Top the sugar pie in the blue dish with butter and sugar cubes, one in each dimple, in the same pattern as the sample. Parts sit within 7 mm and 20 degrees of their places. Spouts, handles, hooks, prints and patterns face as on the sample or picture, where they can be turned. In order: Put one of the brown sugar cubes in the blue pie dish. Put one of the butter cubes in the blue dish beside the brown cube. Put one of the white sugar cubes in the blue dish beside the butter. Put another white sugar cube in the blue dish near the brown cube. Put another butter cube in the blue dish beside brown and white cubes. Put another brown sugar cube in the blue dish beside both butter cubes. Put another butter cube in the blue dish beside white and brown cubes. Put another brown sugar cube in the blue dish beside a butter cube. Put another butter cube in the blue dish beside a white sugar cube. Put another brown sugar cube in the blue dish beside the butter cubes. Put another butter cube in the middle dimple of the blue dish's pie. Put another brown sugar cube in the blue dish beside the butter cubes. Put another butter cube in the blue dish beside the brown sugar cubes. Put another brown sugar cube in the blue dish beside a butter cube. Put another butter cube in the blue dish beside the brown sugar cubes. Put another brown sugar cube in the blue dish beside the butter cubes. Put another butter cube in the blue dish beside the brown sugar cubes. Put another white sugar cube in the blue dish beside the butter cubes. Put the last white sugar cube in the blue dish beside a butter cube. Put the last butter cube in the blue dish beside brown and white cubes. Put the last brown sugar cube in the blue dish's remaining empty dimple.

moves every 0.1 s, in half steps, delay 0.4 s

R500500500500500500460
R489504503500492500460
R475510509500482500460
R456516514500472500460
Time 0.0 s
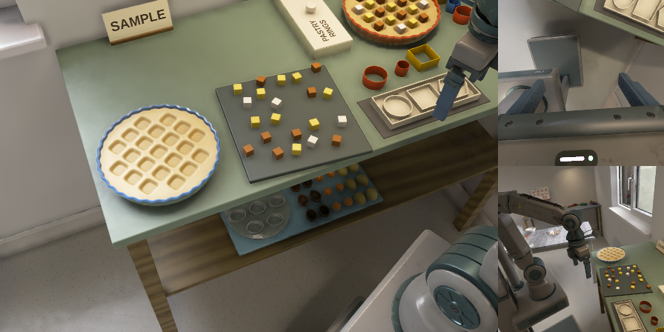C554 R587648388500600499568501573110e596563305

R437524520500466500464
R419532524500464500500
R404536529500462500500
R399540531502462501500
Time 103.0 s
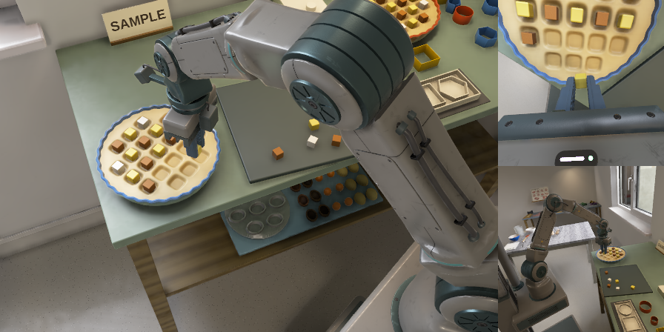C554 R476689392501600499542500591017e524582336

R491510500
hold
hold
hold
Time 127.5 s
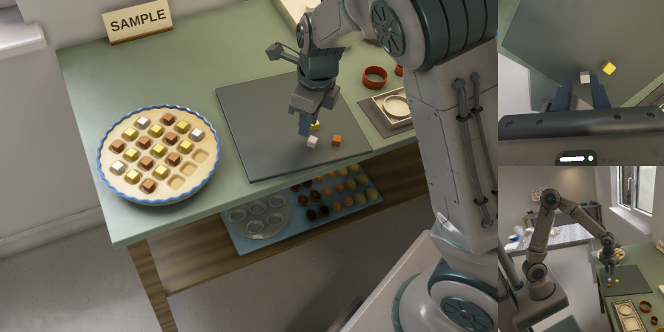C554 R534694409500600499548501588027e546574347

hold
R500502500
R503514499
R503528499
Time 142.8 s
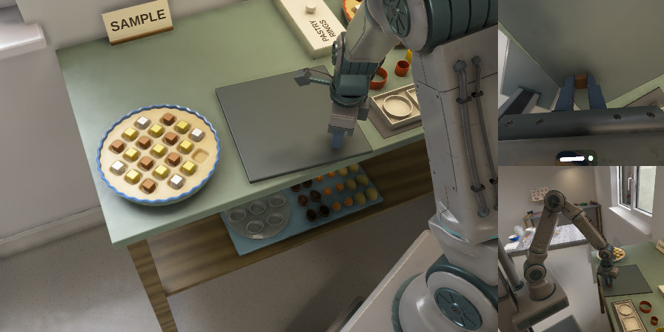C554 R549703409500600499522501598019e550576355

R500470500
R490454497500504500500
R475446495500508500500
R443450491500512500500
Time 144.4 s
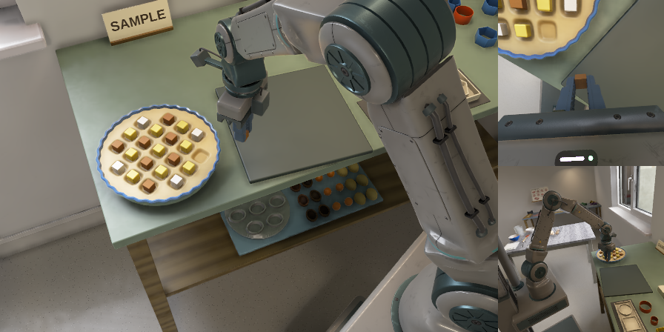C554 R498689401500600499545500589017e534577340

R481518497500508500500
R492510498
hold
R500500500501500503500
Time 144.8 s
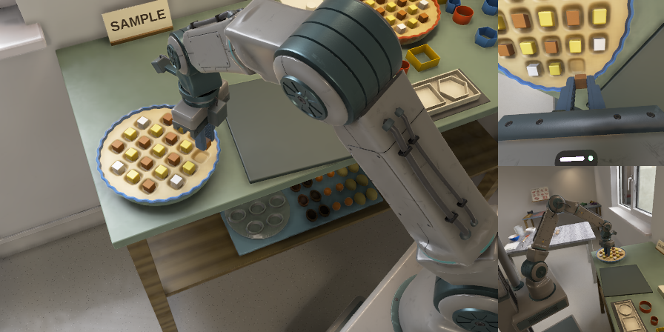C554 R482692399501600499554501584017e524584339

hold
R502500501500500500500
hold
R500502500
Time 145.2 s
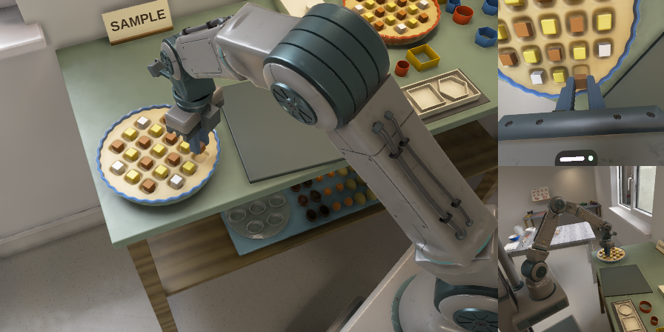C554 R480694398501600499556500583017e521586339

R501514498
R500526500
R499528502
R500524500
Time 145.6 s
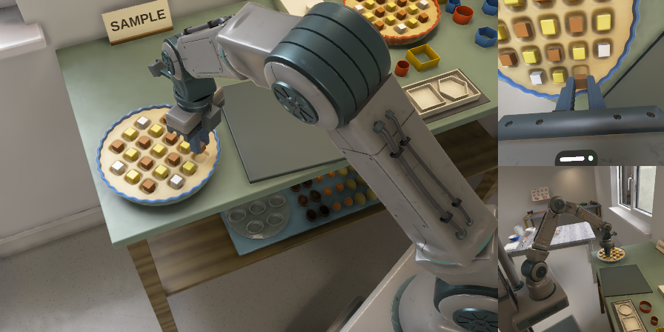C554 R480694399500600499556500583017e521585339

R503516499
R502508501500500500510
R499502502
hold
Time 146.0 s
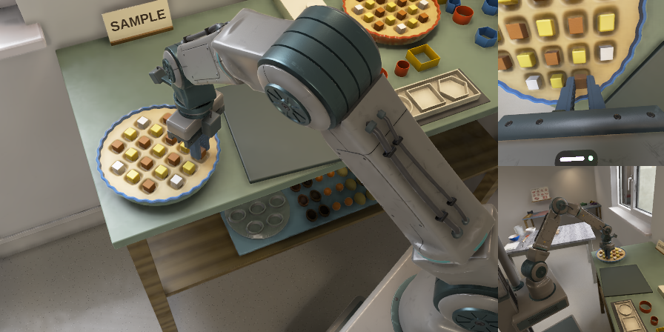C554 R480698398500600499556501583017e520587340

R500500500
hold
hold
R500484500
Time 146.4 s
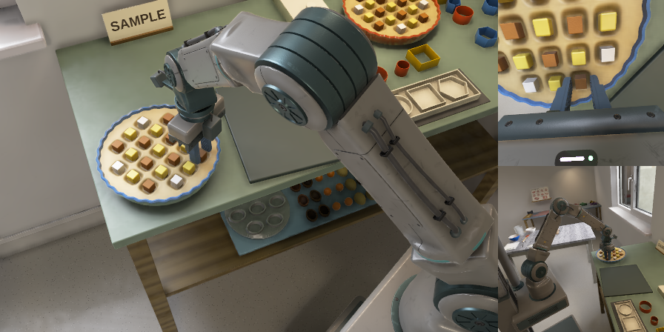C554 R480701398500600499556501583027e519588341

R502464501
R505444507
R511432517500500500524
R523426542
R535426565e524488518
R546438582e519498531
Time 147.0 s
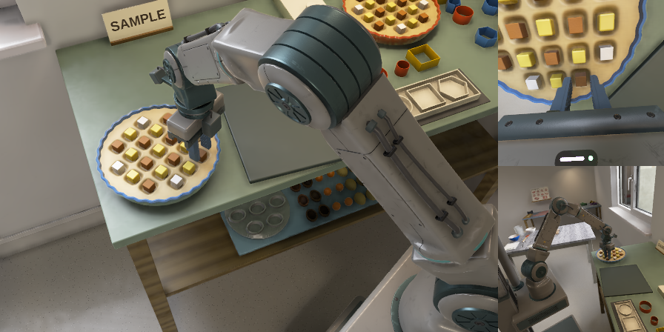C554 R480697398500600499556500583027e520587340

R551450590e516504541
R552462592
R549470589
R541480575
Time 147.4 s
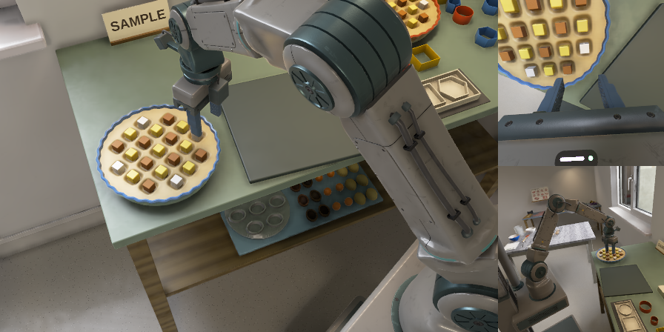C554 R485682407500600499556501583051e526582341

R533486559
R523490540
R515494527
R507496513
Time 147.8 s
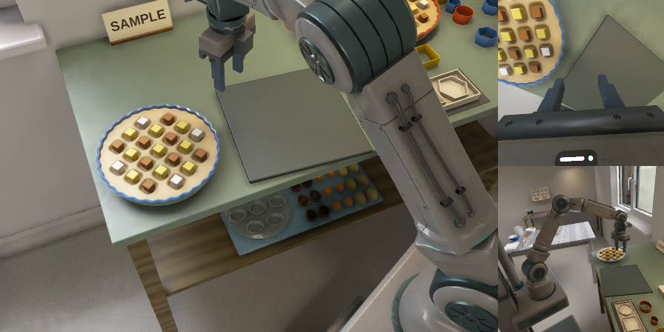C554 R495673426500600499556501583051e529584351

hold
R500500500
hold
hold
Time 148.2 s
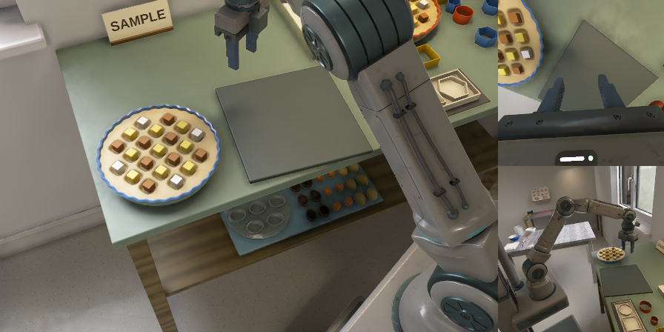C554 R501671436500600499556501583051e531587358

hold
R500500500500498500500
hold
hold
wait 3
